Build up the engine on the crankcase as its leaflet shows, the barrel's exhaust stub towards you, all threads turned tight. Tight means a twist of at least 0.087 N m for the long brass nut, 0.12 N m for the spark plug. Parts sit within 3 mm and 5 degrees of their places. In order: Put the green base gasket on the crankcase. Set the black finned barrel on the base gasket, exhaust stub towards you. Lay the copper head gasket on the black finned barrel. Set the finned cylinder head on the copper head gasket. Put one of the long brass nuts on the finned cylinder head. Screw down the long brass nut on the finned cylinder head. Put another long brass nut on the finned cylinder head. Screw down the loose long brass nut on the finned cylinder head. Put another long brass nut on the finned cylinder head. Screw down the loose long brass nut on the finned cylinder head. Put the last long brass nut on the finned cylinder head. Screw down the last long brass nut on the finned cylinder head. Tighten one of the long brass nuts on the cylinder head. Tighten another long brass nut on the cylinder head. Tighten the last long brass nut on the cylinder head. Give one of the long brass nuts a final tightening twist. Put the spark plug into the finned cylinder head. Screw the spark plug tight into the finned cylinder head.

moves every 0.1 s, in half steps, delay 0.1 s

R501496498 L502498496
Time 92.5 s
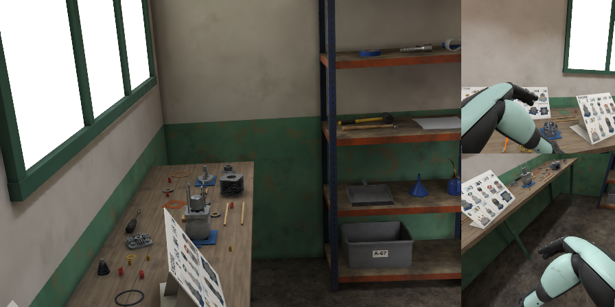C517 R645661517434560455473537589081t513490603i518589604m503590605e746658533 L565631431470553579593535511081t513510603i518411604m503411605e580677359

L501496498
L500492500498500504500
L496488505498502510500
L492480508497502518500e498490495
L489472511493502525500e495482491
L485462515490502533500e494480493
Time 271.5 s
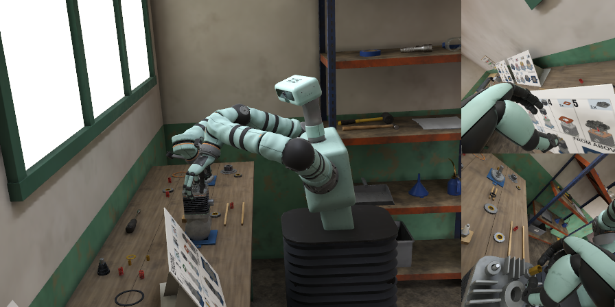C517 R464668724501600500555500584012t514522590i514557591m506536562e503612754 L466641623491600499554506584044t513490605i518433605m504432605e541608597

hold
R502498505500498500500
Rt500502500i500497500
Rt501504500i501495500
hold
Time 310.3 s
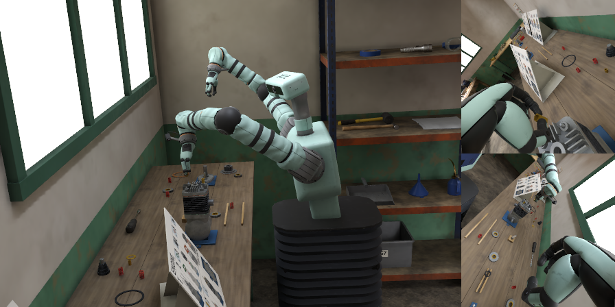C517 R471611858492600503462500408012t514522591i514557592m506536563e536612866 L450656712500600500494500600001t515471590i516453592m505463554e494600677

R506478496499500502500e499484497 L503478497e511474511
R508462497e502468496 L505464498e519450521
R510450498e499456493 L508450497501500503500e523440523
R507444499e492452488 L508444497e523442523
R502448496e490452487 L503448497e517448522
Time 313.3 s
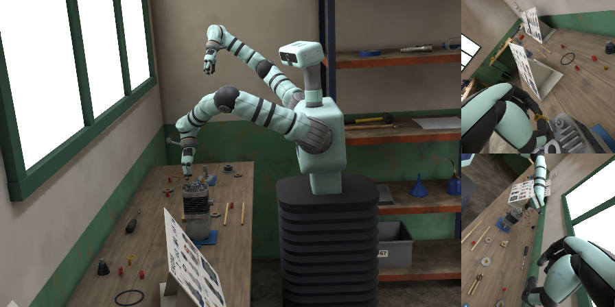C517 R471586858491600502462499408012t514522591i514557592m506536563e536585862 L451661712500600500494500600001t515471590i516453592m505463554e494584686

L497516497492500499500
L497518497492500499500
R503496497 L499516497
L502512496
L502508496
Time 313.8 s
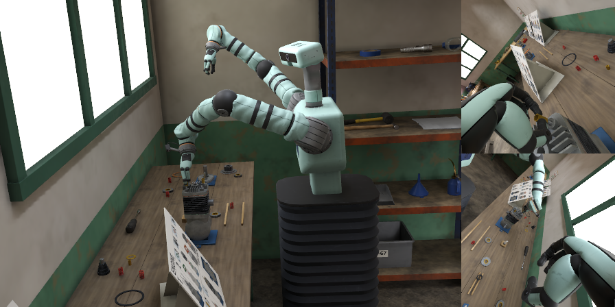C517 R470586858491600502462499408012t514522591i514557592m506536563e536585862 L449666711502600494494506600001t515471590i516453592m505463554e492588690

L502506496
L503504497
L503502497
hold
Li500505497
Lt500495499
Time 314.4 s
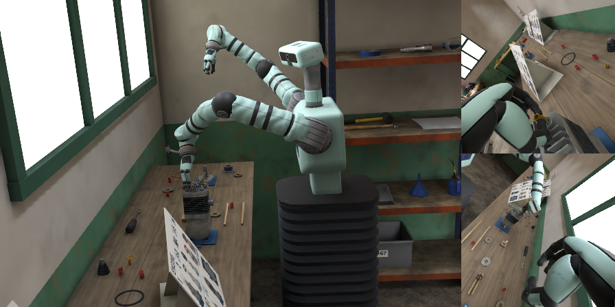C517 R470586858491600502462499408012t514522591i514557592m506536563e536585862 L449668711502600494494506600001t515472590i516453592m505463554e492589690

Lt501495499i501506497m500500499
Lt501494498
L503500499506500502500
L501498498512508503500t500495498
L501498498510546502500
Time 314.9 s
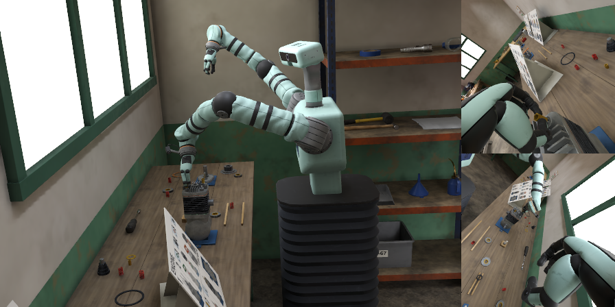C517 R471586858491600502462499408012t514522591i514557592m506536563e536585862 L449668711501600496494504600001t515471590i516453591m505463553e492589689

L501498498504584502500
L502498496500600500500i500505497
L502498496500604500500t501496499
L502498496501604498500
L502498496501604498500
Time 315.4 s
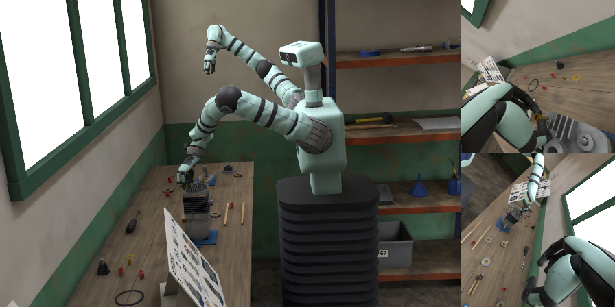C517 R471586858491600502462499408012t514522591i514557592m506536563e536585862 L449668711499600500563501577001t515472590i516453591m505463553e496582676

L502498496502604501500
L502498496502604501500
L502498496500602500500
L502498496500600500500
L502500496501586498500t499496498i501506497
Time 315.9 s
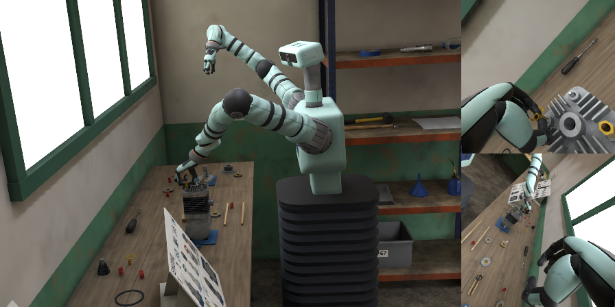C517 R470586858491600502462499408012t514522591i514557592m506536563e536585862 L448668711500600499599500488001t516471591i515452591m505463553e503582654

L502500496501570498500
L502498496502562501500t499496498i501507497e500516485
L502498496502548501500t500495498e497558455
L501498494502524501500
hold
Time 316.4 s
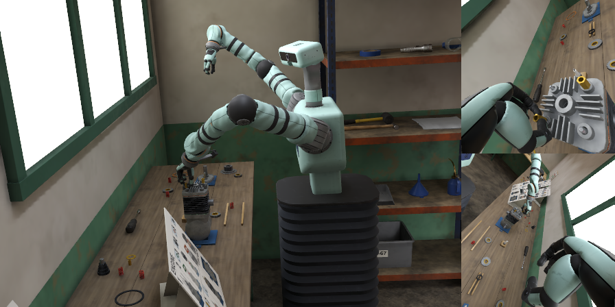C517 R471586858491600502462499408012t514522591i514557592m506536563e536585863 L448668712500600499570499429001t515471590i515453592m505463553e505588645

Lt500496499
Li501506497
Lt499497499
Li501505497
Lt499498499m500500501
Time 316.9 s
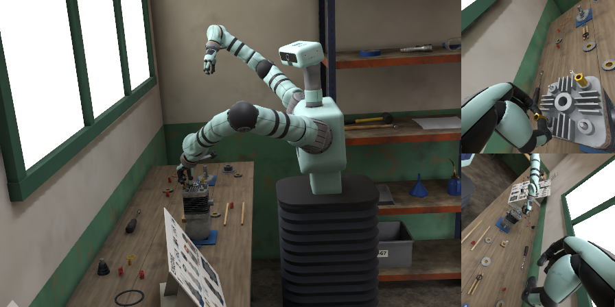C517 R471586858491600502462499408012t514522591i514557592m506536563e536585862 L448668712500600500568500426001t515471591i515452592m505463553e505590644

L501498494i501505498m500500502
L501496492501492498500
L501496492503488499500t500497499
L501494494i501505497
L502492494t500498499
Lm500500501
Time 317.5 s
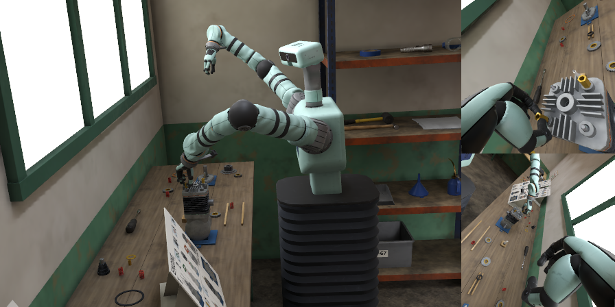C517 R470586858491600502462499408012t514522591i514557592m506536563e536585862 L448667711500600501571500430001t515471591i516452592m505463555e506589644

Lt500499499i501504498
Lm500500502
hold
L504496495500496500500t500499500i500502499
L504500495500492500500t500499500i500501500m500500499
L503502497500490500500t500501500i500499500
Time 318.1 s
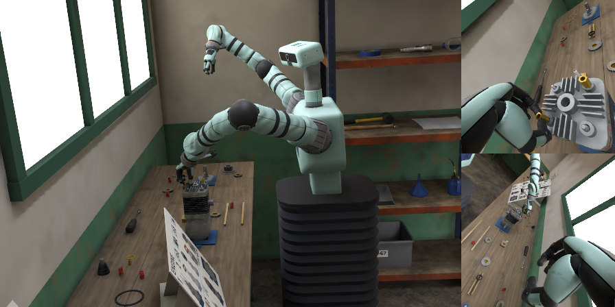C517 R470586858491600502462499408012t514522591i514557592m506536563e536585862 L448667711500600501572500431002t515471591i516452593m505463557e506588644

L503498497500488500500t500502500
L504498495498474499500t500503500i500498499e497502501
L504500495498444499500t500504500i500498499e492510503
L503498497500416500500t500507500i499492499m500500502
L501496498502400501500t499505500i498492499m500501504
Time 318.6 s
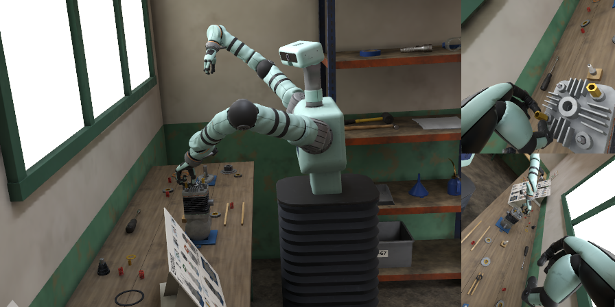C517 R470586858491600502462499408012t514522591i514557592m506536563e536585862 L449668710501600500591499459006t515474591i516448592m505463555e505588645

L500496500501394503500t499503500i498494499m500500505
L502496501499392502500i499499500m500500504
L504496502497392501500m500500503
L504498502498392499500
L503498499498392499500i500501500
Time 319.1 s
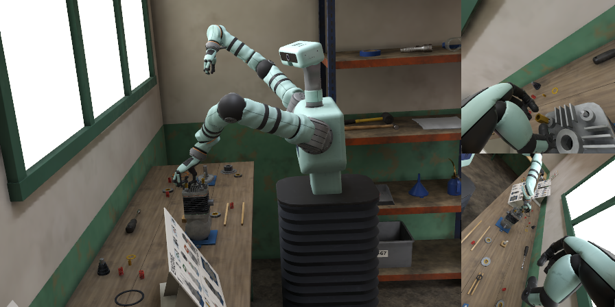C517 R470586858491600503462499408012t514522591i514557592m506536563e536585862 L448667711500600501583499555013t514478591i514442592m505463561e497586662

L503498499498392499500m500500501
L504498500498392499500
L504498500498392499500
L502498501498392499500
L502498501500394500500
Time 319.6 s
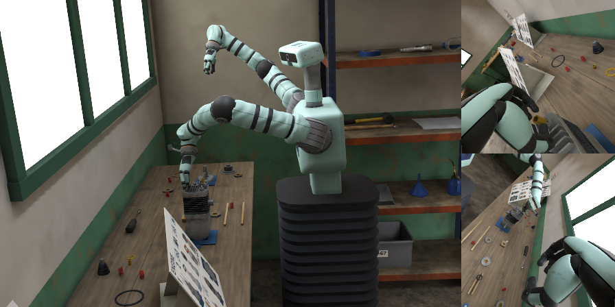C517 R470586858491600503462499408012t514522591i514557592m506536563e536585862 L448668711499600500494500600013t514478591i514443592m505463562e491591682

L503496499500394500500
L503498499500394500500
L503500499500396500500t500497500i500503500
L501498498500396500500t501495500i501505500
L502498496500394500500i501505500
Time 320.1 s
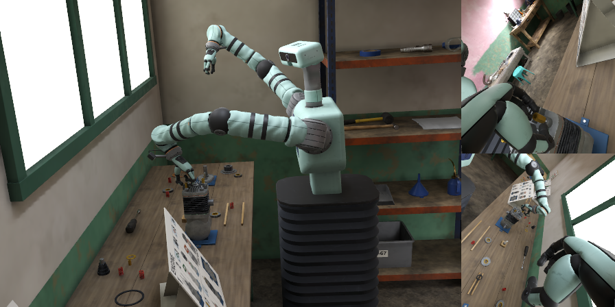C517 R470586858491600503462499408012t514522591i514557592m506536563e536585862 L448667712500600499411500546011t514477591i514444592m505463562e487603688

L502498496502394501500i501505500
L502498496502402501500t500498500i500500499
L502498494502440501500
L502500496502480501500t500498500i500499500
Lt500498500
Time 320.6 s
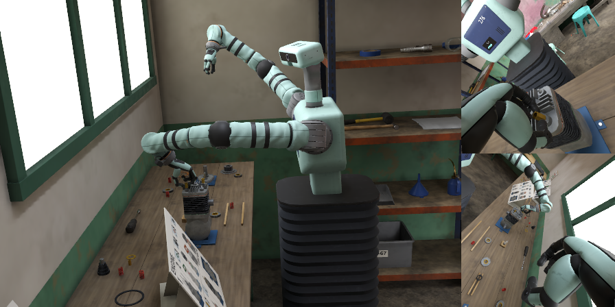C517 R471586857491600503462499408012t514522591i514557592m506536563e536585862 L448668711500600499405500469005t515473591i515446591m505463562e487610674

L504500502500510500500t500498500
L504500500500548500500t500501499i500501499
L505498498502588501500t500497498i500505498m500500499
L505496498501606503500t500493496i501509496m500500497
L506496496499610502500t501490495i502512494
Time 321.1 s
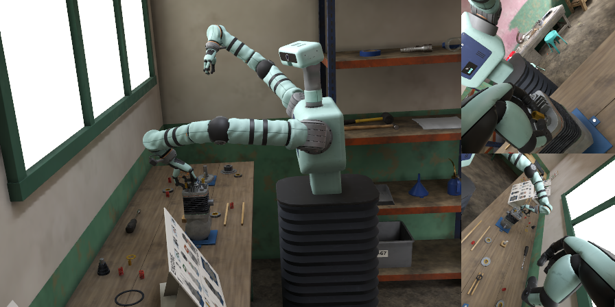C517 R470586858491600503462499408012t514522591i514557592m506536563e536585862 L448668712500600500401500513003t515471590i515447591m505463562e486609682

L504496495497610501500m500500497
L504496495498608499500t501492496m500500497
L504496495498610499500i502510495
L504498495500610500500t501491496m500500497
L505498493500608500500
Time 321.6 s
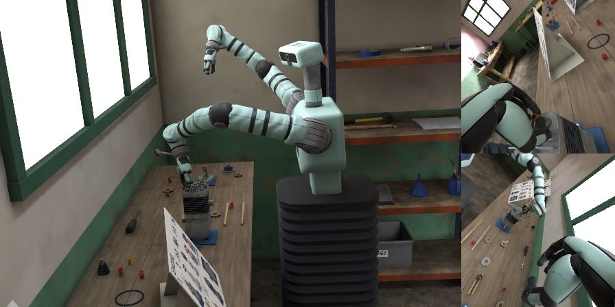C517 R470586858491600502462499408012t514522591i514557592m506536563e536585862 L448668712500600500463500593000t516469589i515450591m505463557e489597688

L503498493500606500500
L503498493500608500500t500490495m500500498
L503498493500608500500
L501498492501608498500
L501498492503606499500t499489494m500499498e523492416
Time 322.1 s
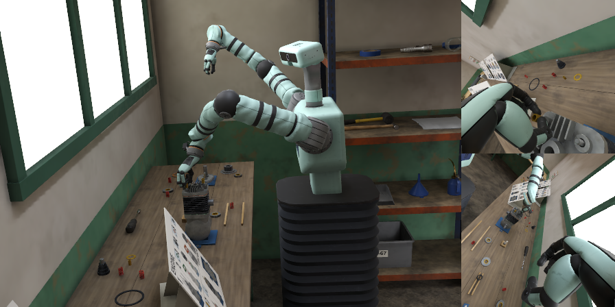C517 R471586858491600502462499408012t514522591i514557592m506536563e536585862 L448668712500600499562501579000t517470590i515451591m505463554e494586676

L502498490503606499500e527502407
L502498490500608500500e529514406
L501498492500608500500e531520411
L501498492503600499500t497490494i501507496e531516426
L500496489504560502500
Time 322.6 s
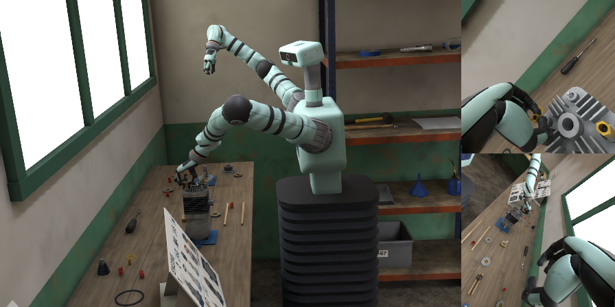C517 R471586858491600502462499408012t514522591i514557592m506536563e536585862 L449668712500600499599500488000t518469590i516451591m505462553e501587653

L499496491502520501500
hold
hold
L499496491502494501500t498493496i501506497
L499496491502488501500t499498499i500502499
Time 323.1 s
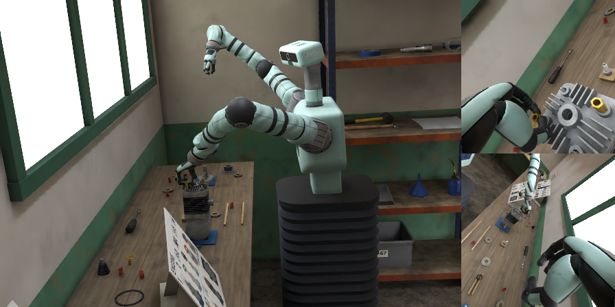C517 R471586858491600502462499408012t514522591i514557592m506536563e536585862 L449668712500600500595500470000t518469590i515451591m505462553e504588648

L499494491503486499500t500501500i500499500
L499494491503488499500t500502500
L499494493500488500500t500502500i500498500
L502496496500480500500t500502500i500497500
L503498499500446500500t499506500i499494500m500500501
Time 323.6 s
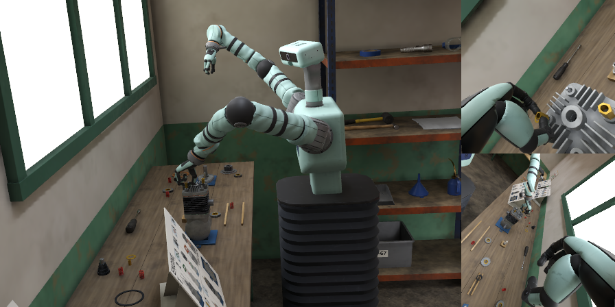C517 R470586857491600503462499408012t514522591i514557592m506536563e536585862 L448667710500600500598500482004t518472590i515449591m505462553e503587648

L502498501500412500500t497507501m500501505
L501498503500396500500t496506500m500500505
L502498501500392500500t497503500m500500505
L503496499497392501500m500500505
L504496500497392501500
